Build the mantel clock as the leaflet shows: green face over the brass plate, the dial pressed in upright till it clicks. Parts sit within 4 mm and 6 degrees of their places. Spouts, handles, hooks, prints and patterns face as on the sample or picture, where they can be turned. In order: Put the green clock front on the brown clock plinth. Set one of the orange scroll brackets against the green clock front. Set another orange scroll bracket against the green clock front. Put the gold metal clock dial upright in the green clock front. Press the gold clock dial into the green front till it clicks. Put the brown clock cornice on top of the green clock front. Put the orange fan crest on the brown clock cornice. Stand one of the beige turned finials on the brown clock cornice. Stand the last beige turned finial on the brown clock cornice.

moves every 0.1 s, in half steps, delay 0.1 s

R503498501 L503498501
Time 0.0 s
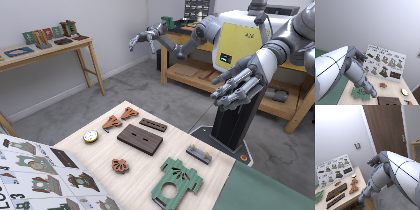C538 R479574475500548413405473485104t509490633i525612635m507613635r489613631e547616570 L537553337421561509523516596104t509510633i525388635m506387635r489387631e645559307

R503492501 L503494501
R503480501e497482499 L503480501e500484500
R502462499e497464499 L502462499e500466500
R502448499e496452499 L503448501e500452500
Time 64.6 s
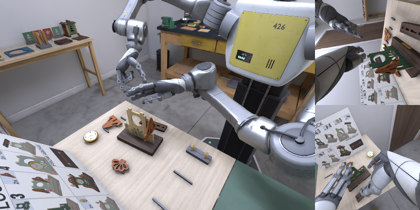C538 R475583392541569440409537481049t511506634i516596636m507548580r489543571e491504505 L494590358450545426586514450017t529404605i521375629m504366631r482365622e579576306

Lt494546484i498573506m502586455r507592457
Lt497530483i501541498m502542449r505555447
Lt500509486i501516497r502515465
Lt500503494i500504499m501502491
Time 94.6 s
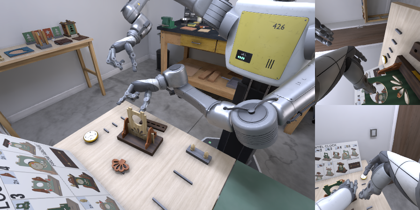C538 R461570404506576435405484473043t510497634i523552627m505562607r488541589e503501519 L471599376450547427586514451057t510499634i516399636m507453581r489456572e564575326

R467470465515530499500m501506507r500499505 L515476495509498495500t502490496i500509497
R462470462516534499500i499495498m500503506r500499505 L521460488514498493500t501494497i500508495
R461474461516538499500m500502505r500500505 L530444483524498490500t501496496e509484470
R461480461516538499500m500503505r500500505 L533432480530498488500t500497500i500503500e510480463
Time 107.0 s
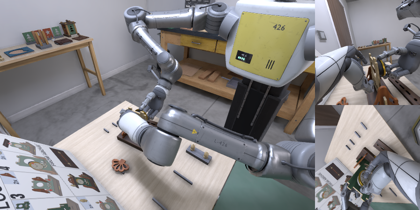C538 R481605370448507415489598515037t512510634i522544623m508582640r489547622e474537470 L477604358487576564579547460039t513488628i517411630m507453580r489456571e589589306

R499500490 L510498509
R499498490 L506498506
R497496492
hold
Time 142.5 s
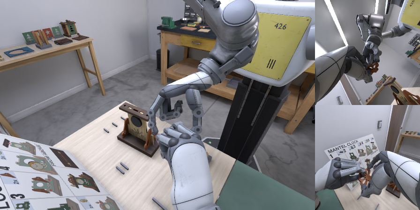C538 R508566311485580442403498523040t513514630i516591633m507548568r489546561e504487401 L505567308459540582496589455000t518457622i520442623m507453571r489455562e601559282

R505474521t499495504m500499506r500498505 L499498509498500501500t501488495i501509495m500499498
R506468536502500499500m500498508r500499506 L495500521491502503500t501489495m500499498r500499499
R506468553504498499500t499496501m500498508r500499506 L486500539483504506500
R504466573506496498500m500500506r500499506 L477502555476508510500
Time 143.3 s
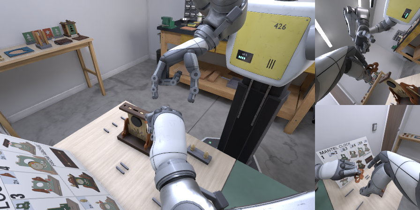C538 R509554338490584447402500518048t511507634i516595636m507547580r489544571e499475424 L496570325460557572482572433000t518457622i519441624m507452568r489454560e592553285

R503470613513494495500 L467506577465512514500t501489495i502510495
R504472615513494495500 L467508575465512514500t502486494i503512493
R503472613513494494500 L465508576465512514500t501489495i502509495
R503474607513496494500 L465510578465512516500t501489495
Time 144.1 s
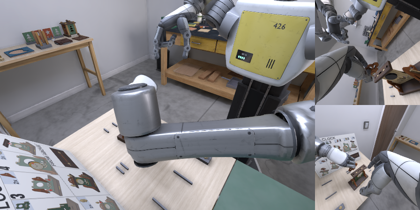C538 R510545377498591459401503512049t511507634i516595636m507547580r489544571e496469463 L481576355456578545457526413000t518457622i519441623m507451568r489454560e573538298

L480516547479508512500t501489495
L489516529486506507500t501489495
L496512514493502505500
L501508504
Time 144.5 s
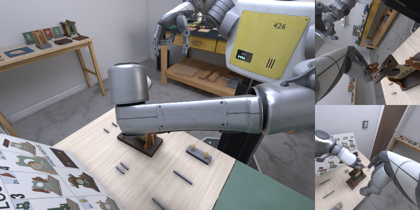C538 R510545378498592460401503512049t511507634i516595636m507547580r489544571e496469464 L477579362453580538452514413000t518457622i519441624m507451568r489454560e569535303

R506498500500498500500
hold
R503498501500500500500
hold
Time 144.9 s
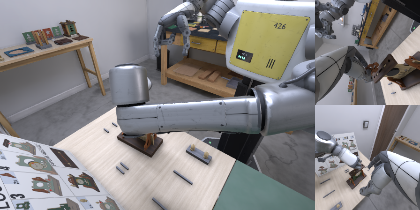C538 R510545379499592460401504511049t511507634i516595636m507547580r489544571e496469464 L477580362453579538453513413000t518457622i519441624m507451568r489454560e569536303

L504498501
R504498499
R505498496
R507498495
hold
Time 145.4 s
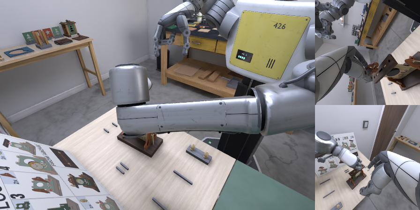C538 R511545378499592460401504511049t511507634i516595636m507547580r489544571e496469464 L477580362453579538453513413000t518457622i519441624m507451568r489454560e569536303

hold
hold
L503498501498502501500
L504500501496502499500
L504502499495502498500
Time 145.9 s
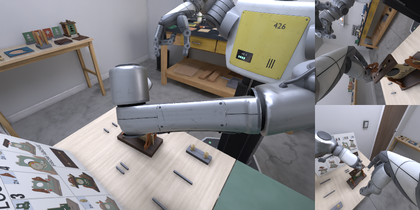C538 R511545378499592460401504511049t511507634i516595636m507547580r489544571e496469463 L477580362453580538452513413000t518457622i519441624m507451568r489454560e568535303

L504504499492502496500
L504506499490502497500
L504508499493502498500
L504510499
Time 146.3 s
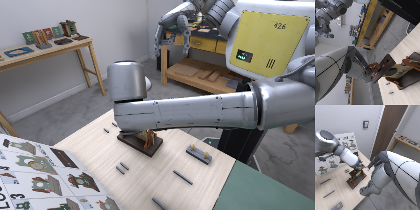C538 R511545378499592460401504511049t511507634i516595636m507547580r489544571e496469463 L478581362455583534451509413000t518457622i519441624m507451568r489454560e567534305

L504510499
L504510501498500501500
L504508501
L503510501
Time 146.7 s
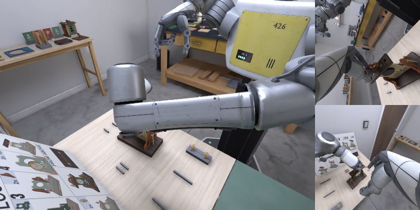C538 R511545378499592460401504511049t511507634i516595636m507547580r489544571e496469463 L478584362455583533451508413000t518457622i519441624m507451568r489454560e567535305

L502512499t501487495i502511494
L502512499t502485493i503514492
L503508501t502482491i503516490
L503506501t502480490i504518489
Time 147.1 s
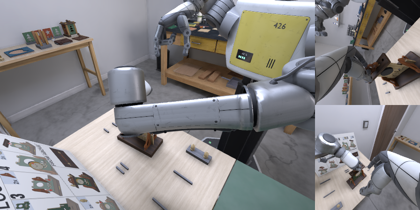C538 R511545378499592460401504511049t511507634i516595636m507547580r489544571e496469463 L478586361455583533451508413000t518457622i519441623m507451568r489454560e567536305

Lt503478489i505520487
Lt503476488i505522486
Lt503476488
Lt503476488i505522486
R499498503 Lt502484492i503515491
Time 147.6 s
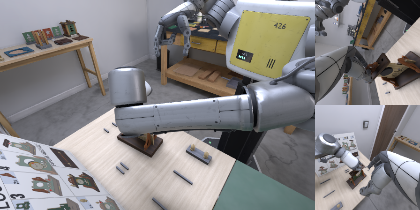C538 R511545378499592460401504511049t511507634i516595636m507547580r489544571e496469463 L478586361455583533451508413000t518457622i519441624m507451568r489454560e567536305

R493496509500496500500 L503502501t501496498i501504498
R481494519503492501500 Lt500501500i499500500
R466492535503488501500 L503498501i499499500
R451492549503484501500 Lt500501500
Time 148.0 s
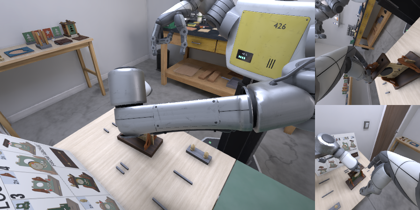C538 R506544382500592461400503506049t511507634i516595636m507547580r489544571e495472472 L478586361455583533451508413000t518458622i519440624m507451568r489454560e567536305

R436494560503478501500 Lt500501500i500498500
R429498569505474502500 L505494502t499504500i499496500
R426504572505474502500 L506492500t499508500i499491500m500501504r500502504
R427512570505474502500 L509488495t498510500i499490500m500501506r500503507
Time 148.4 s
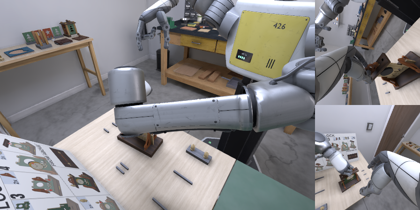C538 R492544395506593464401502489049t511506634i516595636m507547580r489544571e497486500 L478585362455583533451508413002t518462622i519436624m507452569r489454561e567535305

R428522567505476502500 L514480491t498509500i499492500m500500506r500503507
R432526562505476502500 L519472487t499506500m500500507r500501506
R442526554503478503500 L524470485m500500506r500500504
R454524545503484503500 L535476486500496500500i500499500m500501505
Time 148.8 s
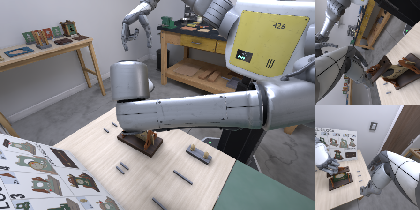C538 R478549408511594469404502472049t511506634i516595636m507547580r489544571e504497518 L481581360455583533451508413015t516471622i518428624m507452578r489457570e570532301

R471518531503490501500 L554490484501490502500r500500502
R482510517501494502500 L571506480503486501500
L587526476504482501500
L594540478504478501500
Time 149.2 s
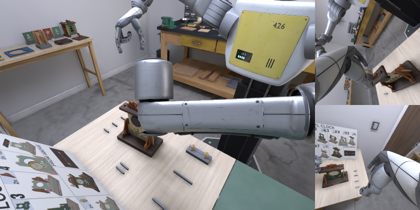C538 R472552413512595470406502467049t511506634i516595636m507547580r489544571e507500522 L493582356451582529459508409015t516471622i518427624m507453580r489457571e584532289

R504498501500500500500 L597550479504476501500
L595556482503476501500
R503498501 L593560482503478501500
L591564481504478501500
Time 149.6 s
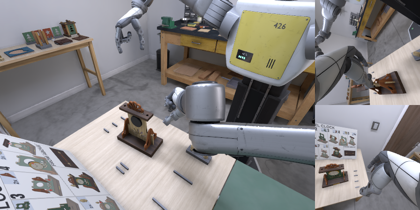C538 R473552413512595470406502467049t511506634i516595636m507547580r489544571e507500523 L512593352446581521476509403015t516471622i518427624m507453580r489457571e604536277

L588566480504478501500
L586570481503480501500
L581572483503480501500
L569568487503482501500
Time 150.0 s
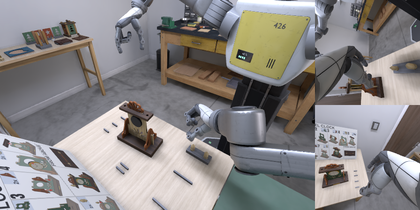C538 R473552413512595470406502467049t511506634i516595636m507547580r489544571e507500523 L529607347442580514491511401015t516471622i518427624m507453580r489457571e622543272

L554560490503486501500
L535548492502490499500
L516530497
L504516499500498500500
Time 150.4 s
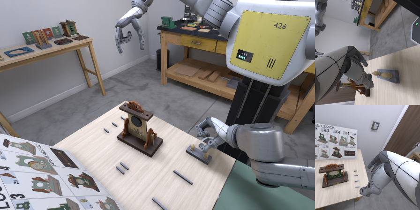C538 R473552413512595470406502467049t511506634i516595636m507547580r489544571e507500523 L537618345441580511499513401015t516471622i518427624m507453580r489457571e631550271

L501506502
hold
L503498501
hold
hold
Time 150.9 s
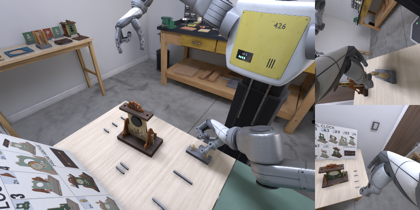C538 R473552413512595470406502467049t511506634i516595636m507547580r489544571e507500523 L537619346441580511499513401015t516471622i518427624m507453580r489457571e631551271

hold
L503498497
hold
L503500497
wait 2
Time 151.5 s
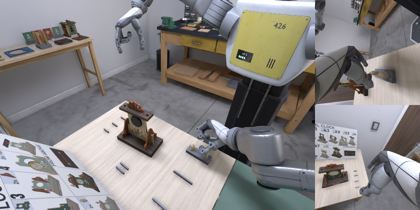C538 R473552413512595470406502467049t511506634i516595636m507547580r489544571e507500523 L537619345441580511499513401015t516471622i518427624m507453580r489457571e631551271

hold
L501500502
L497504503
L493512505
L489518506
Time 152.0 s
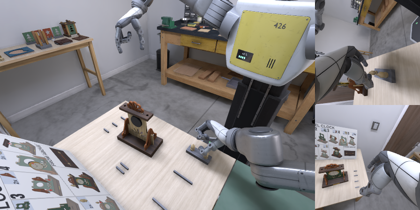C538 R473552413512595470406502467049t511506634i516595636m507547580r489544571e507500523 L536620345441580511499513401015t516471622i518427624m507453580r489457571e630552272

L485520505
L485520505
L489518506
L491514503500498500500
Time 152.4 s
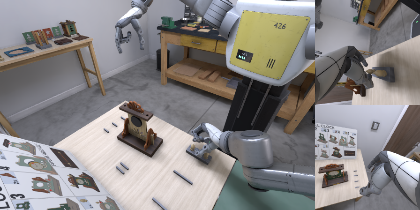C538 R473552413512595470406502467049t511507634i516595636m507547580r489544571e507500523 L533624346441580511499513401015t516471622i518427624m507453580r489457571e627556273

L492510503
L494508502
L498506501
L500502500
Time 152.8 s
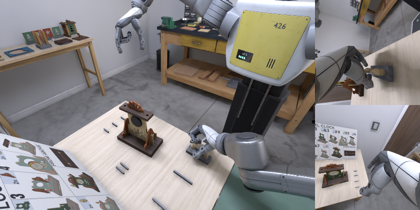C538 R473552413512595470406502467049t511506634i516595636m507547580r489544571e507500523 L531627347441580510500513401015t516471622i518427624m507453580r489457571e625557274

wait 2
L501500502t500497500i500504500
Lt501495500i501505500
Li501505500
L504498499t501495500i501505500
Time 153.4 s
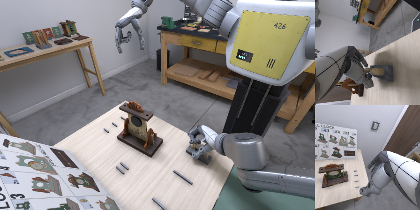C538 R473552413512595470406502467049t511506634i516595636m507547580r489544571e507500523 L531627347441580510500513401010t517468622i518431624m507453580r489457571e625558274

Lt501495500i500505500
Lt501495500i500505500
L503498501t500499500i500503500
Lt500493497i501508496m500500499r500499499
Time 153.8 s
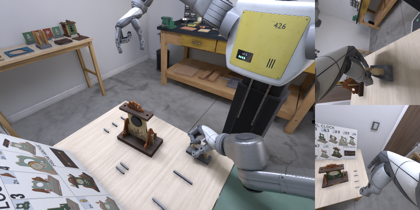C538 R473552413512595470406502467049t511507634i516595636m507547580r489544571e507500523 L531627347441580510500513401004t517464623i518435624m507453580r489457571e625558274

Lt501485494i503515492m500500497r500500497
Lt502479491i504520488m500500496r500500497
Lt502480492i504518489r500500497
L503494501t502480492i504519489m500500497r500500497
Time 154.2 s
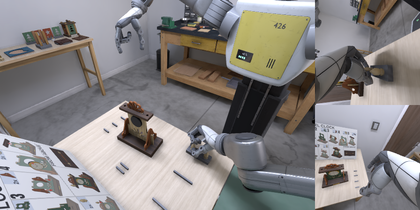C538 R473552413512595470406502467049t511506634i516595636m507547580r489544571e507500523 L531627347441580510500513401001t518462621i520437623m507453577r489457569e625558274

L503490501t502480493i503519490m500500497r500500497
L503482501t502480492m500500497r500500497
L499474503t502480492m500500497r500499497
L491458505t502480492i503519489m500500497r500499497
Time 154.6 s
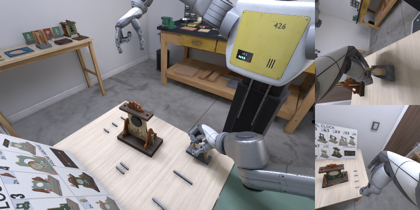C538 R473552413512595470406502467049t511506634i516595636m507547580r489544571e507500523 L531625347441580510500513401001t518462621i520437623m507453573r489457565e624555273

L481442511499500498500t502481492m500500497r500499497
L468426517t502481492m500500497
L455414524501500497500t502480492m500499498r500499498
L447408529501500497500t502481492m500499498
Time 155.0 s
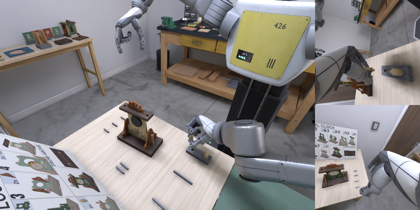C538 R473552413512595470406502467049t511507634i516595636m507547580r489544571e507500523 L525612350442581510500513401001t518462621i519437623m507453569r489455562e616543273

L443408532499498498500t502481492m500499499r500498499
L440412535t502481492m500499499
L437416537500498500500t502481492
L430420537502496499500t502481492
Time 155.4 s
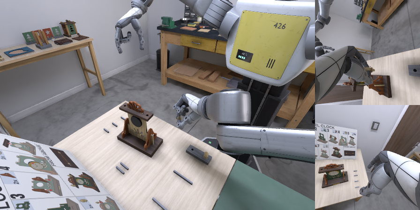C538 R473553413512595470406502467049t511506634i516595636m507547580r489544571e507500523 L513594356443582509501512401002t518462621i519437623m507451568r489453560e602529278

L428424538500494500500t502481493
L425432539500494500500t502481493
L418440539501494502500t502481493
L411456535501492502500t502480492
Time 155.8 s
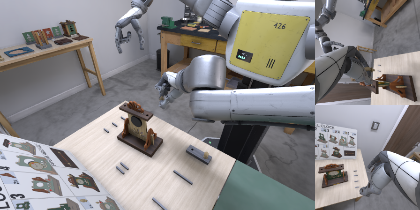C538 R473552413512595470406502467049t511506634i516595636m507547580r489544571e507500523 L497579364444582508505513401002t518462621i519437623m507451568r489453560e588518286

L405470531499490504500t502480492
L405494518499486504500t501480492
L413514507500486506500t501481492
L431530496500488506500t501481492
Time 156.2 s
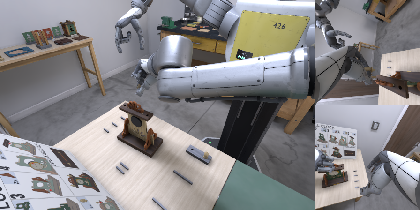C538 R472553413512595470406502467049t511506634i516595636m507547580r489544571e507500522 L476575370442582503512513402002t518462621i519437623m507451568r489453560e575518297

L451536492499490504500t501481492
L473532490t501481492
L490522495499496503500t501481492
L501512496t501481493
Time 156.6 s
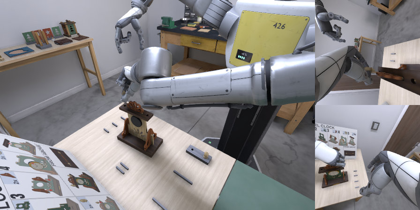C538 R472553413512595470406502467049t511506634i516595636m507547580r489544571e507500523 L467582368441581500517513402002t518462621i519437623m507451568r489453560e571524301

L504504499501498502500t501481493
Lt501481493
Lt501480492
Lt501480492
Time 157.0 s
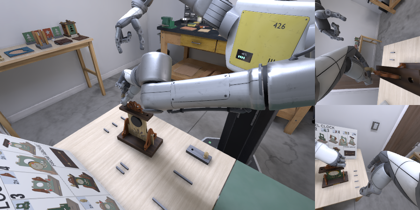C538 R473552413512595470406502467049t511506634i516595636m507547580r489544571e507500523 L466583368440580499518513403002t518462621i519437623m507451568r489453560e571525300

Lt501481492
Lt501481492
L506496500t501481492
Lt501481493
L504498499t501481493
Lt501481493
Lt501480492
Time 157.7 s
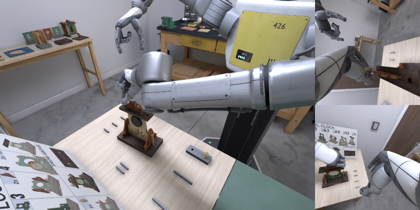C538 R473552413512595470406502467049t511506634i516595636m507547580r489544571e507500523 L467583368440580499518513403002t518462621i519437623m507451568r489453560e571525300

Lt501480492
L502500499499500498500t501480492
L502502499501500496500t501481492
L500504500499500492500t501481492
L500506500499500492500t501481492
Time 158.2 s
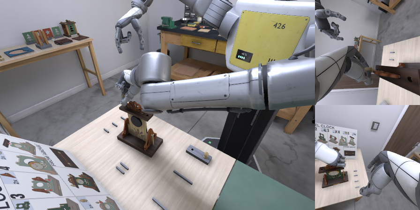C538 R473552413512595470406502467049t511506634i516595636m507547580r489544571e507500523 L467583368442581500519513403002t518462621i519437623m507451568r489453560e570524301

L499506498500500494500t501481493
L501508497501500496500t501481493
L502508499t501481493
L502508499t501480492
